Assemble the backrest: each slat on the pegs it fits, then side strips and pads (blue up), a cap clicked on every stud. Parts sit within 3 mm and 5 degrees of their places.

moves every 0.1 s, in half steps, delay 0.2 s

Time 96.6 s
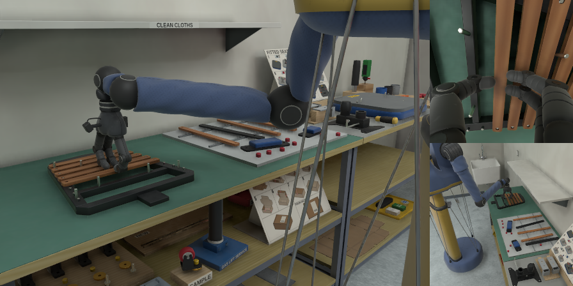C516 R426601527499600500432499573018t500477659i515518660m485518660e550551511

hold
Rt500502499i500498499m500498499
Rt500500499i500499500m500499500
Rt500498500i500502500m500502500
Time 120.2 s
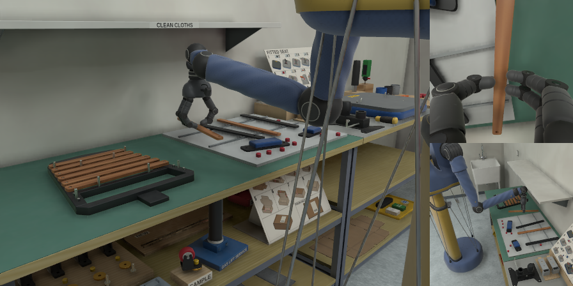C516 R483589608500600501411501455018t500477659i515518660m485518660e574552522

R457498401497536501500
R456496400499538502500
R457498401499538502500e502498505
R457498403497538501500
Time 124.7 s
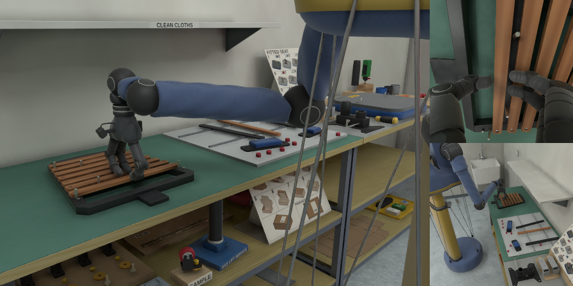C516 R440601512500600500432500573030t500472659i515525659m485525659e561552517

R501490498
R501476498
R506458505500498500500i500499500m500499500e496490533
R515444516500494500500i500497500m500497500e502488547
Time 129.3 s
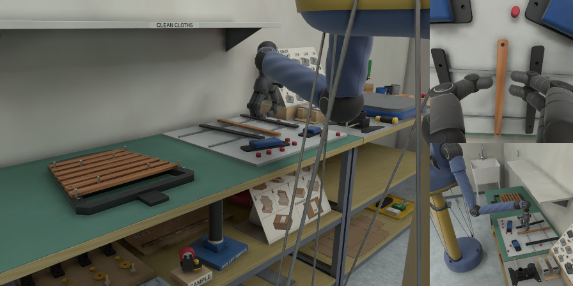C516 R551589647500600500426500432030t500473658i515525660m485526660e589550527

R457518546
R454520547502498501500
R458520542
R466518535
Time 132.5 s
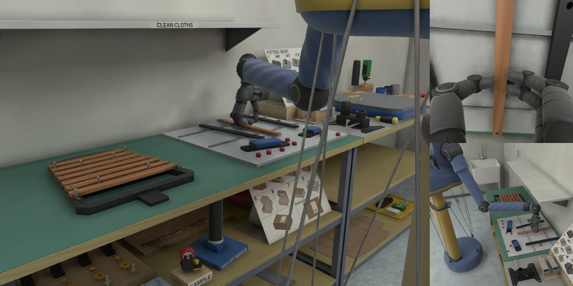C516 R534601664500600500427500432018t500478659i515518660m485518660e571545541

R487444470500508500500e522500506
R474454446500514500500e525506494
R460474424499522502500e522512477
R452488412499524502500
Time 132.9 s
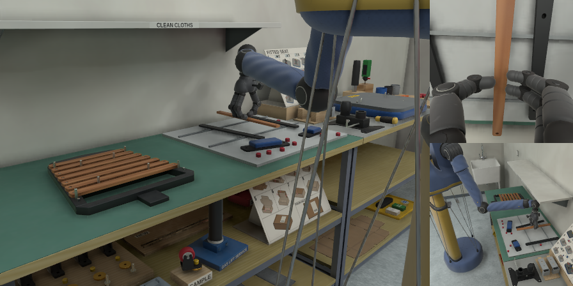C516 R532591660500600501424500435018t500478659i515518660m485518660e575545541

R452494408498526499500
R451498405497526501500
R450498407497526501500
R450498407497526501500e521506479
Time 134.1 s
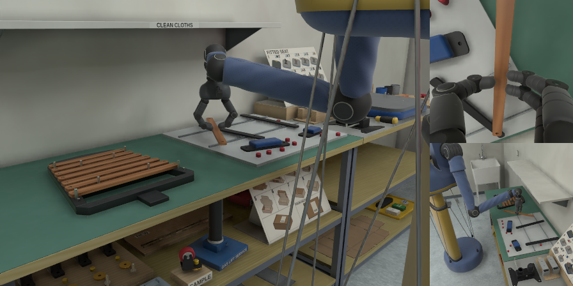C516 R499589600500600501401500488018t500478659i515518660m485518660e595550526

R450498407499526502500e495500502
R450498407497526501500e488500503
R448496408497526501500e482500505
R448494408499526502500e478500505
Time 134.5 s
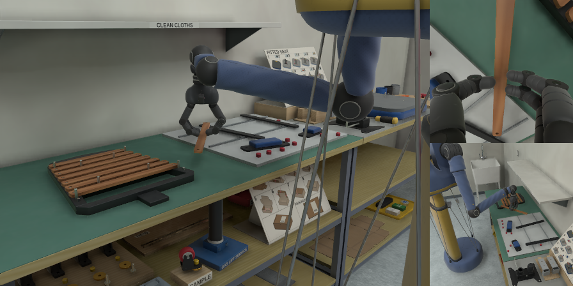C516 R488590580500600501400500508018t500478659i515518660m485518660e597549528

R450496407499526502500e475500506
R450498407497526501500e470502504
R449496406497526501500e463502503
R449496406499526502500e460502501
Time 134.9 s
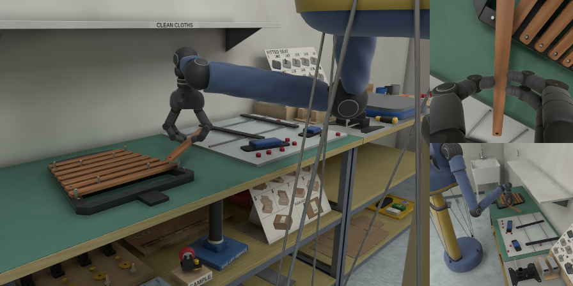C516 R477590560500600501404500528018t500478659i515518660m485518660e594549531

R448496408499526502500e456502500
R448496408497526501500e452502495
R449496406497526501500e447504491
R449496406497526501500e446504488
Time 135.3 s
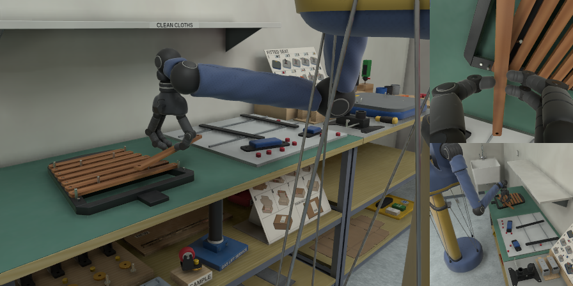C516 R466590539500600501411500546018t500478659i515518660m485518660e586548534

R450496409499526502500e442502487
R453496415499524502500e444502483
R457498421497522501500e448504478
R465500433497518501500
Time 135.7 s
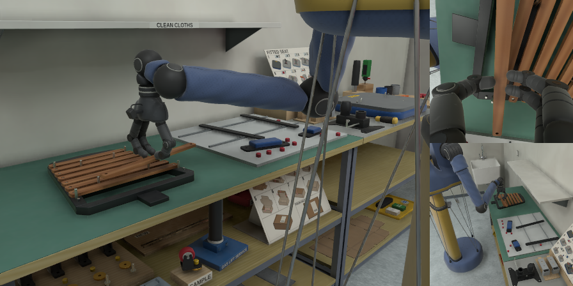C516 R455590519500600501422500563018t500478659i515518660m485518660e574548534

R473504448500514500500
R483510466500510500500
R490510480
R498506490499502502500
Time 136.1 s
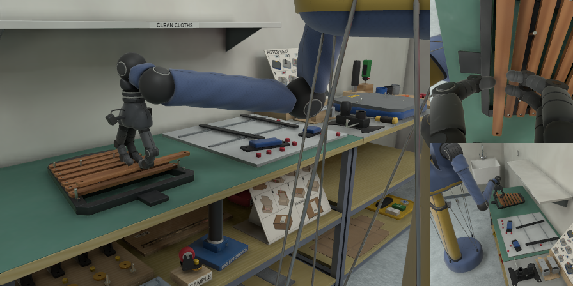C516 R448591507501600501431500572018t500478659i515518660m485518660e565548531

hold
hold
hold
hold
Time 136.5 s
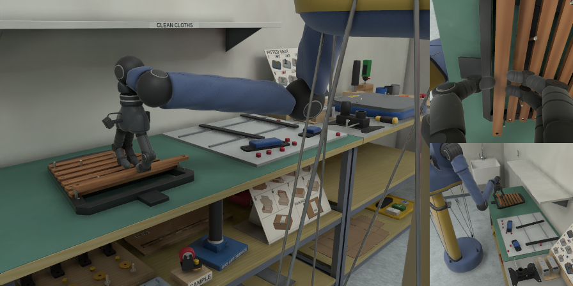C516 R447593505500600500432500573018t500478659i515518660m485518660e564549528

R501508498
R501520498
R502522496
R501518498499500502500
R501516498
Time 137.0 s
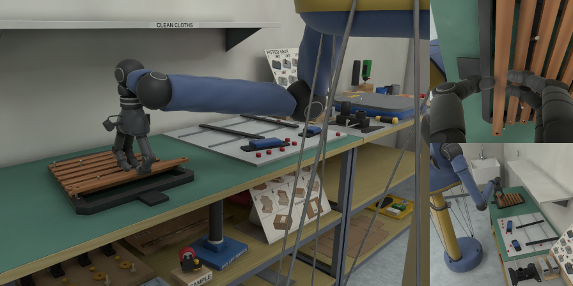C516 R447595505500600500432500573018t500478659i515518660m485518660e564550526

R502512496500500500500
R499510497
R501508498
R501504498
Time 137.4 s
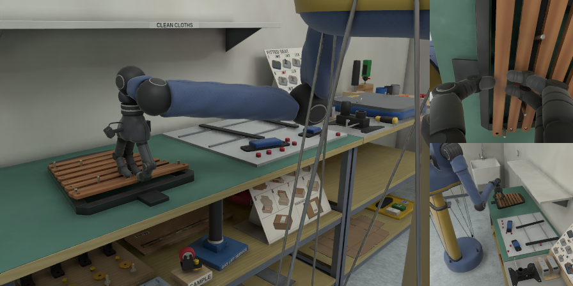C516 R447599505500600499432500573018t500478659i515518660m485518660e566551522

hold
hold
hold
Rt500502499i500498499m500498499
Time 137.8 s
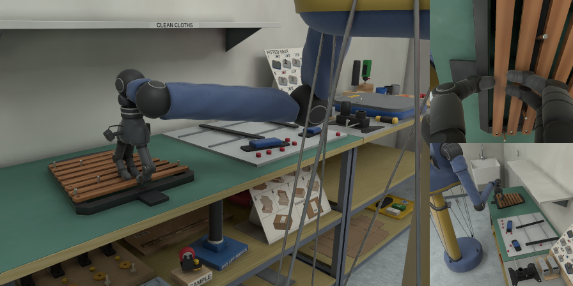C516 R447601505500600499432500573018t500478659i515518660m485518660e566552520

Rt500499500i500499500m500499500
Rt500498500i500502500m500502500
Rt500497500i500503500m500503500
Rt500494500i500508500m500508500
Ri500508500m500508500
Ri500507500m500508500
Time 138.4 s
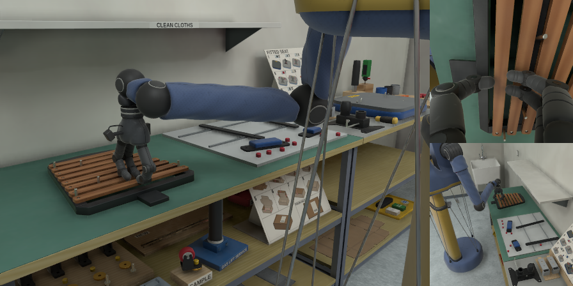C516 R447601505500600500432500573021t500476659i515519660m485519660e566552520

Ri500505500m500506500
Ri500504500
Rm500503500
R501490498
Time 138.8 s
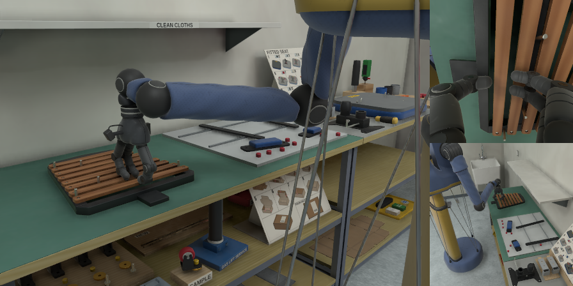C516 R447601505500600500432500573034t500471659i515527660m485527660e566551520

R501474498
R506458505500496500500i500499500m500499500e494488537
R516446518500492500500m500498500
R531450538500486500500i500498500
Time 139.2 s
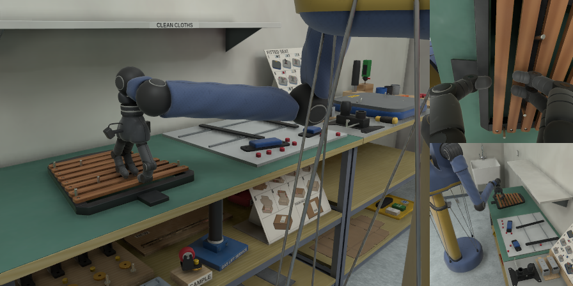C516 R447598505500600500432500573036t500471659i515529660m485530660e565551522

R545466560500476500500
R555482576500470500500
R561492583501468498500e563500511
R563498584501466498500e561498511
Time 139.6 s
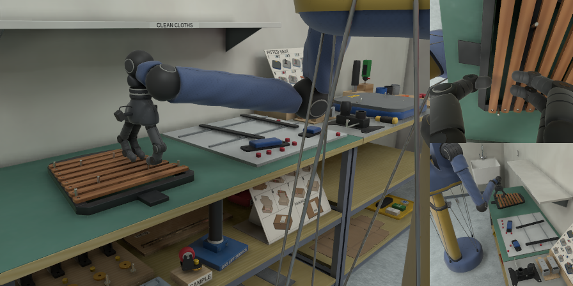C516 R453589514499600500424500565035t500471659i515528660m485528660e571549531

R560500585501466498500e560498503
R562500586503466499500e559500496
R562498586503466499500e556500493
R562498586503466499500e551500490
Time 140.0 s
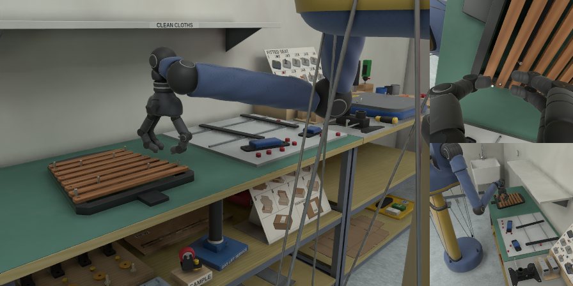C516 R468588535500600499408500540034t500471659i515527660m485528660e589549532

R562498586503466499500e545500488
R562498586503466499500e542500486
R562498586503468499500e535500485
R560498585503468499500e528502482
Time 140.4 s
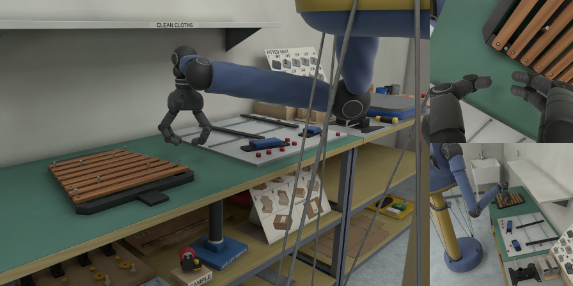C516 R480588552500600499402500518034t500471659i515527660m485528660e597549529

R560498585503466499500e522502481
R562498586503466499500e516502483
R562500586503466499500e510504483
R560500585503466499500e503504484
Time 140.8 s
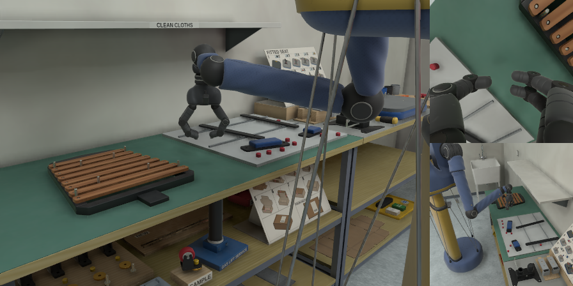C516 R493588572499600499400499492034t500471659i515527660m485528660e604550525

R560498585503466499500e497504488
R562496586503466499500e493504492
R560498585503466499500e487504494
R559498587503468499500e480502500
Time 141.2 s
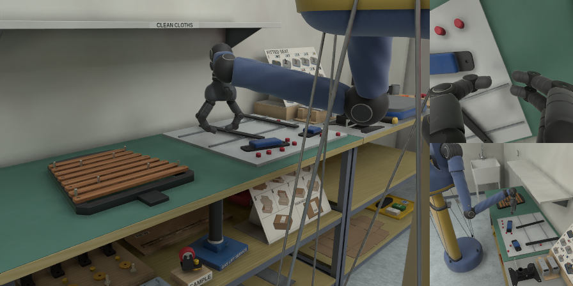C516 R507588591499600499406499467034t500471659i515527660m485528660e605551520

R559498587503468499500e479502503
R559498582503468499500
R555498576503468499500
R547496566503472499500
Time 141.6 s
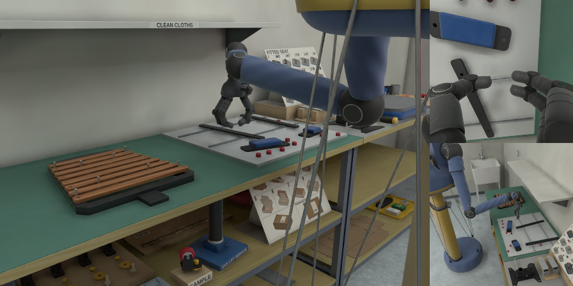C516 R520588611499600499417498444034t500471659i515527660m485528660e601551519

R538496555503478497500
R527496541503484497500
R521498527503490499500e491496516
R513498515502494501500
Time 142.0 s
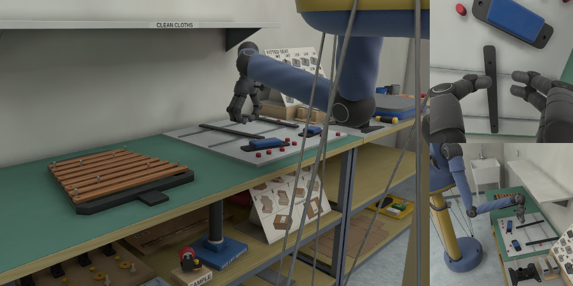C516 R531588626499600499431499428034t500471659i515527660m485528660e595552521

hold
hold
hold
hold
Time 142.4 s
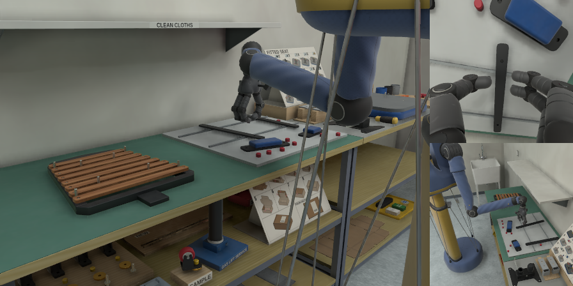C516 R534588630499600499435499424034t500471659i515527660m485528660e594551522

hold
R490502508
R476510520
R456520533501500498500
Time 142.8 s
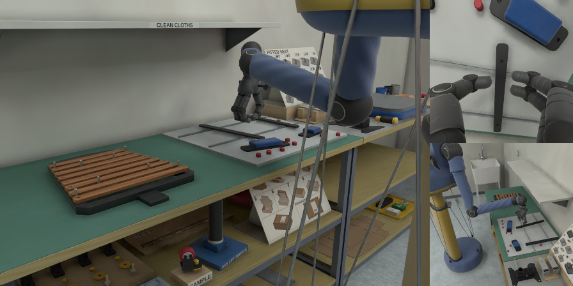C516 R534589630499600500435499424034t500471659i515527660m485528660e595551522

R445526543
R443526547
R449524545
R461524533
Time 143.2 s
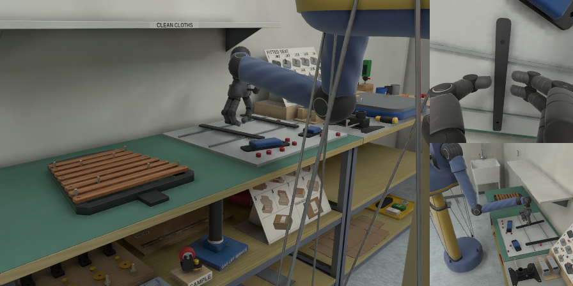C516 R523594639500600499435500424034t500471659i515527660m485528660e585550528

R476524520
R490520508
R497516501
hold
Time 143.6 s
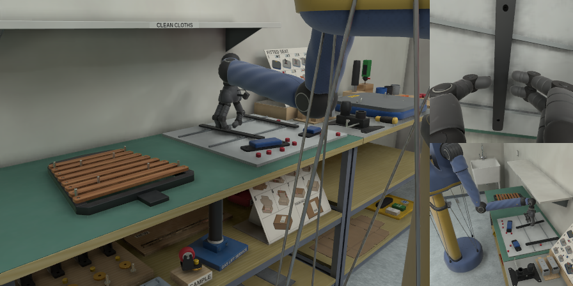C516 R516601645500600499435500424034t500471659i515527660m485528660e574548533

R502500496
hold
hold
Rt500504499i500496500m500496500
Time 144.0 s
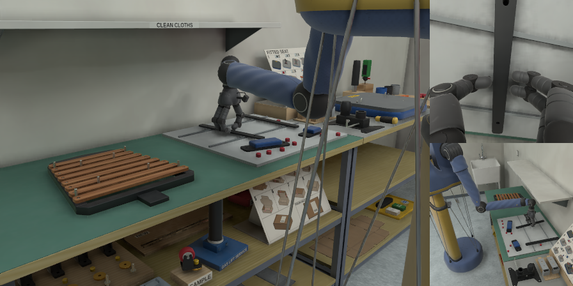C516 R516603645500600500435500424034t500471659i515527660m485528660e572548532

Ri500495500
Rt500504500i500495500m500495500
Rt500503500i500495500m500495500
Ri500495500m500496500
Rt500503500i500495500m500496500
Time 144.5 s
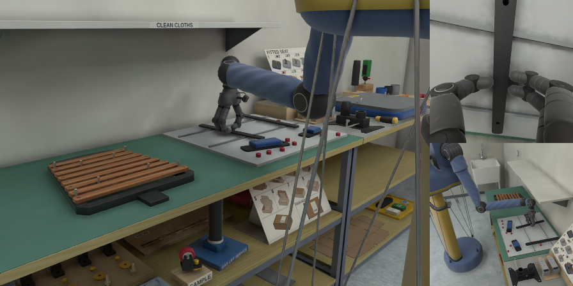C516 R516603645500600500435500424027t500474658i515523660m485524660e572549531

Rt500498500i500501500m500496500
Ri500501500m500499501
Rt500502499i500498499m500499500
Rt500504499i500496499m500499499
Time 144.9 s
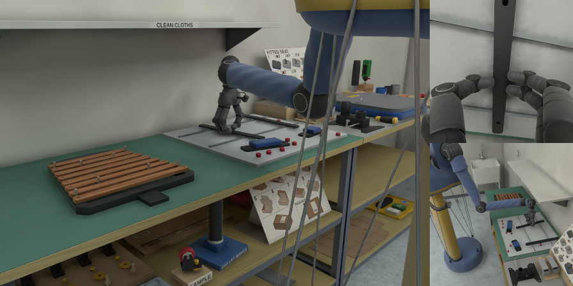C516 R516602645500600500435500424022t500475659i515520660m485520660e572548532

hold
R501494498t500504499m500497499
Rt500505498i500496499
R501494498
Rt500506497i500495498m500496498
hold
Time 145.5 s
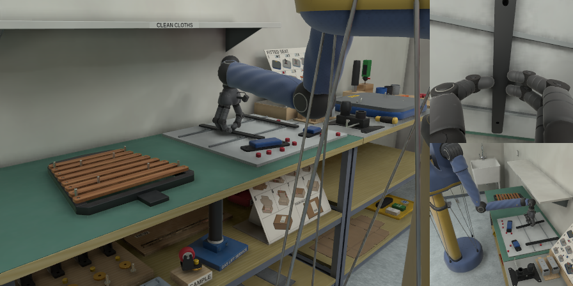C516 R516602645500600500435500424022t500475659i515520660m485520660e572548532

hold
R501480498
R500462496e511494523
R492448488500502500500e519492526
R482442476
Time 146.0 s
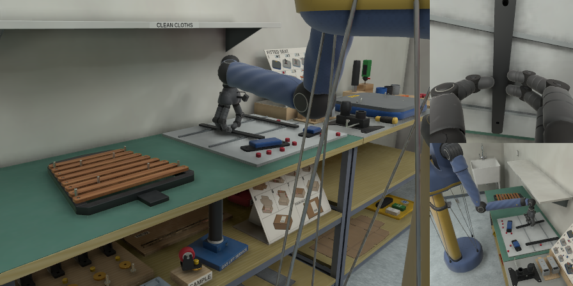C516 R515601645500600500435500424022t500475659i515520661m485520660e573548532

R464454455498502499500
R448472436498504499500
R438486423499504502500
R434494419499504502500
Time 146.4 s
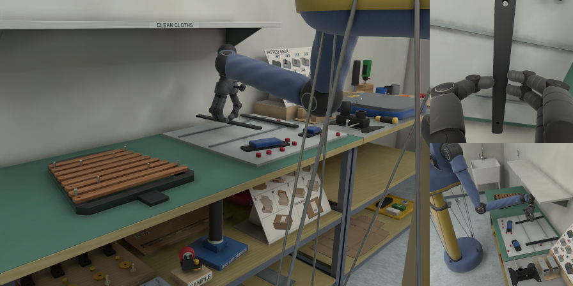C516 R511591640501600500434501425022t500475659i515520661m485520660e578548535

R432496418500504500500e492504488
R432496418499504502500e491502491
R434498419499504502500
R434496419497506501500
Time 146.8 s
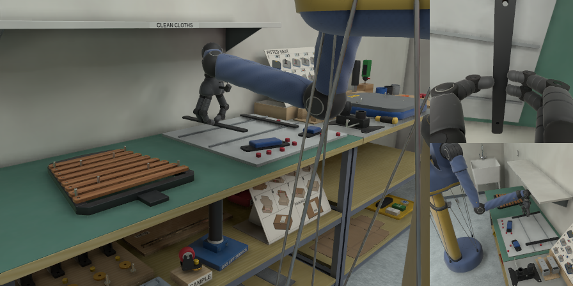C516 R496589623501600501432501427022t500475659i515520661m485520660e580549532

R432496418497506501500
R432496418499504502500
R433496416499504502500e476502491
R432496418499504502500e471500496
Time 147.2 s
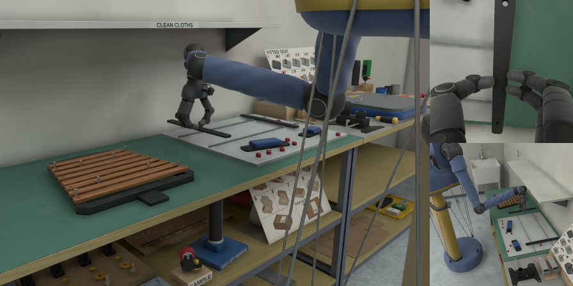C516 R481589605501600500429501430022t500475659i515520661m485520660e578549530

R434496419499504502500e466502493
R434496419499504502500e463502490
R432496418499504502500e459500488
R432496418497506501500e456500486
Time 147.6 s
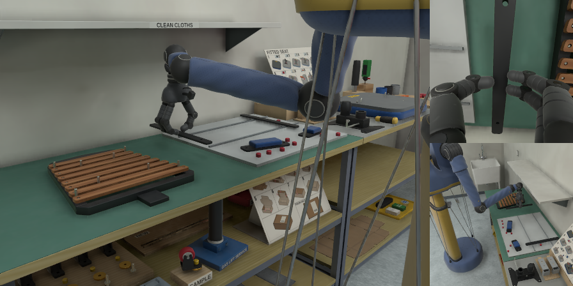C516 R466589587501600501426501432022t500475659i515520661m485520660e574549529

R432496418497506501500e452500485
R434496419499504502500e452498485
R434494419499504502500e450498484
R434496419499504502500e447498480
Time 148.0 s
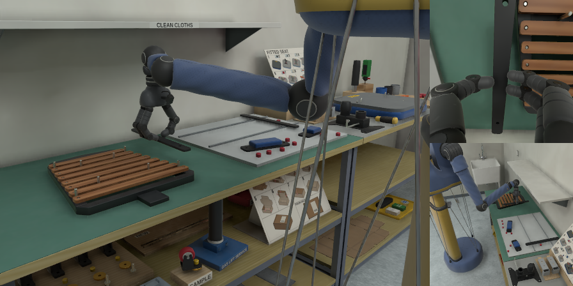C516 R451590570501600500424501435022t500475659i515520661m485520660e566549528

R432496418499504502500
R433496416499504502500
R434496419499504502500
R434496419500504500500
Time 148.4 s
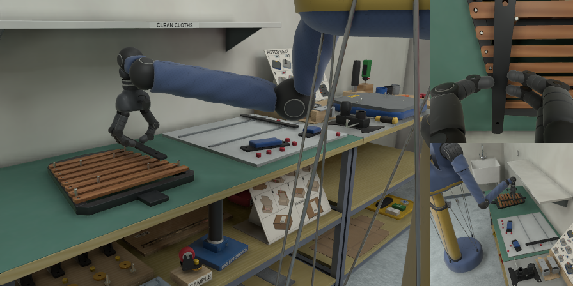C516 R436590552500600501422501438022t500475659i515520661m485520660e555548526

R434496419500506500500e436488473
R434496419499506502500e435488468
R435496417499504502500e435488459
R434494419499504502500e437488455
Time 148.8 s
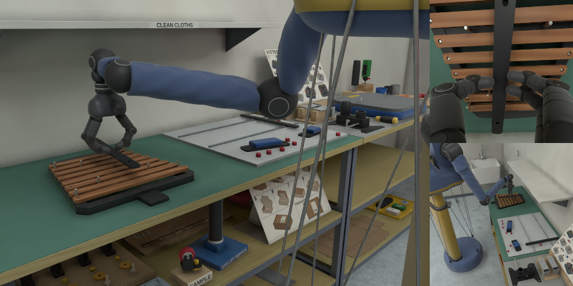C516 R421590534501600501419501441022t500475659i515520661m485520660e542546521

R438494423499504502500e438486454
R445498428499504502500e444486454
R454500442
R464502455499502502500
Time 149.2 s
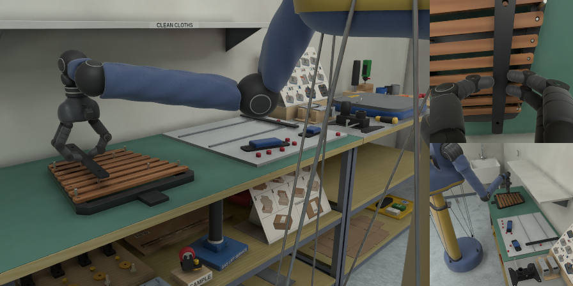C516 R406590517501600501417501444022t500475659i515520661m485520660e528543513

R478508470
R488510483
R495504491
hold
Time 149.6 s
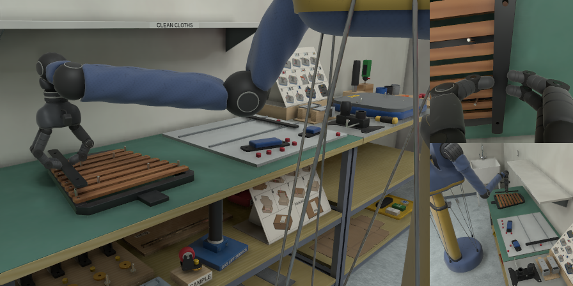C516 R398591507501600500416501445022t500475659i515520661m485520660e520541505

hold
hold
hold
R501506498
R501512498500502500500
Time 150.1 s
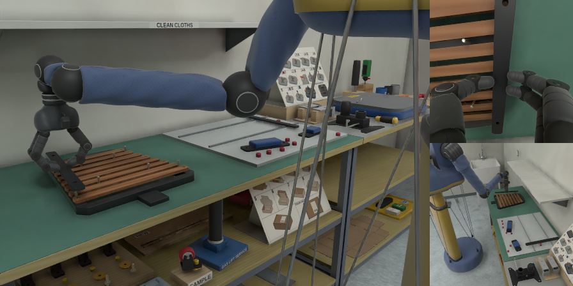C516 R397592506500600500416500445022t500475659i515520661m485520660e520541504

R503514499
R503510499
R501512498m500497499
R502514496
